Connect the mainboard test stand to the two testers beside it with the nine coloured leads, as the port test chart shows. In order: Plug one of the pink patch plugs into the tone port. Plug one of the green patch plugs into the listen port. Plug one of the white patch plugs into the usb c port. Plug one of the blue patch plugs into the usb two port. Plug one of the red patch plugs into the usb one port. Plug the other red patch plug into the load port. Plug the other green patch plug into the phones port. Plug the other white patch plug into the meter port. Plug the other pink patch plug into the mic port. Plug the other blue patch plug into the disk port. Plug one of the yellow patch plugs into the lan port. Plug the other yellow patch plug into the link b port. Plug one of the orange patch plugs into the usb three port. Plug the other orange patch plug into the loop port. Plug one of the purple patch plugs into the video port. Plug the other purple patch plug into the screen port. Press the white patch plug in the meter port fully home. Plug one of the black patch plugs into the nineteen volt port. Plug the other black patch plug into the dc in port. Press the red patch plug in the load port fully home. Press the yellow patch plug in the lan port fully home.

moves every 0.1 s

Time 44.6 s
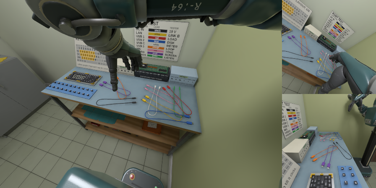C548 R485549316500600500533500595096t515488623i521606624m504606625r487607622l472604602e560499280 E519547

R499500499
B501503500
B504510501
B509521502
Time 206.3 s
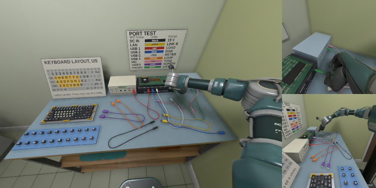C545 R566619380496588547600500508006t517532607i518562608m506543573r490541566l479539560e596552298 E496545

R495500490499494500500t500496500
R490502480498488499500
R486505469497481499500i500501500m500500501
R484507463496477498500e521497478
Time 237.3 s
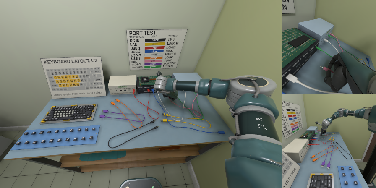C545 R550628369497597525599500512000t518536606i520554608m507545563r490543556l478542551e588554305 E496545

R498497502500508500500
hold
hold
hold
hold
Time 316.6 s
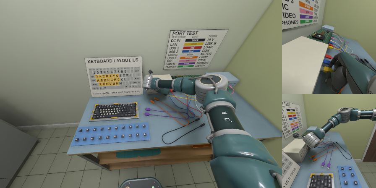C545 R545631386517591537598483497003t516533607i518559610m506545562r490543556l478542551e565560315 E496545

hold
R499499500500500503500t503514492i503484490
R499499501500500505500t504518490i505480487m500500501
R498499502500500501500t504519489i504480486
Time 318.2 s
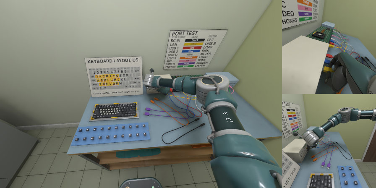C545 R544631387511592537599490495003t516534606i518559610m506545562r490543556l478542551e566560315 E496545

R498498504500500499500t505522487
R497499504500500494500
R497499505501500499500
R498498505501500505500
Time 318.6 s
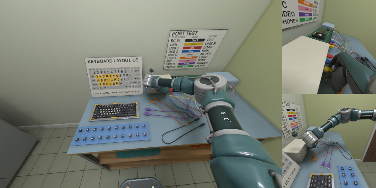C545 R544631388513592537599488495003t515534606i518559610m506545562r490543556l478542551e565560316 E496545

R498498504501500502500
R497498504500500495500
R497498505500500498500
R497498505501500505500
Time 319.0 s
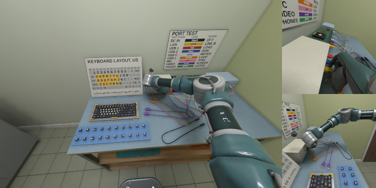C545 R544631389512592536599489494003t515534606i518559610m506545562r490543556l478542551e564561316 E496545

R498498505501500502500
R497498505500500496500
R497498506501500499500
R497498506501500506500i506477482
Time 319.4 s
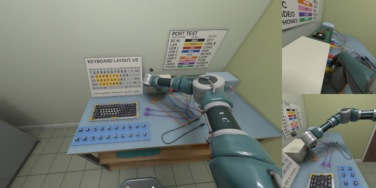C545 R544631389512592537599490493003t514534606i518559610m506545562r490543556l478542551e563561316 E496545

R497498505501500505500
R497498504500500499500
hold
hold
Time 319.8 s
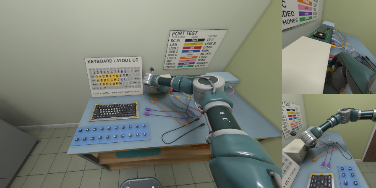C545 R544631390511592537599491492003t514534606i518559610m506545562r490543556l478542551e563561316 E496545

hold
R498498501501498500500
R499499500
R500499498500497500500
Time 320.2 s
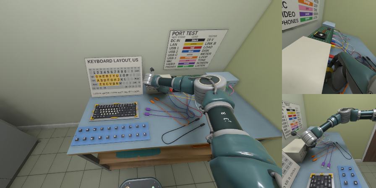C545 R544631390511592537599491494003t515534606i518559610m506545562r490543556l478542551e564560316 E496545

R500499498500497500500
R500499498
Rt506519489i505479484
R499499498i505479485r500501499
Rt505514492i504483488m500501499l500501499
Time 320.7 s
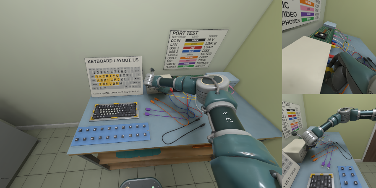C545 R544631389510592538600491497003t516534607i518559610m506545562r490543556l478542551e566560315 E496545

Rt505510495i503487491
Rt504512494i503485490
Rt503510495i501487492m500500501
Rt500504499i498495498
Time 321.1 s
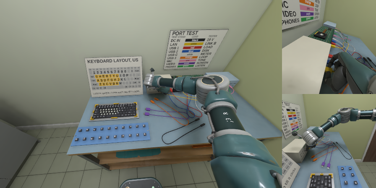C545 R544631389510592537600491497004t517533607i520558609m506546562r490544555l478543550e566560315 E496545

Rt499500500i499501501m500499500
Rt499499500i499502501m500500499
Rt500498500i499503500
Rt500497500i499503499
Rt500495500i499506499m500499502r500499502l500499501
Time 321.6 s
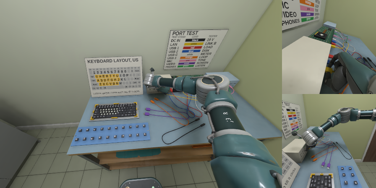C545 R544631389510592538600491497008t516531607i519562610m506546561r490544555l478543550e566560315 E496545

Rt501497499i499506498m500499506r500497503l501498504
Rt501500500i498504498r500498507l501498506
Rt501501500i499502498m500500506r500499504l501499504
Ri500499500m500500506l501498503
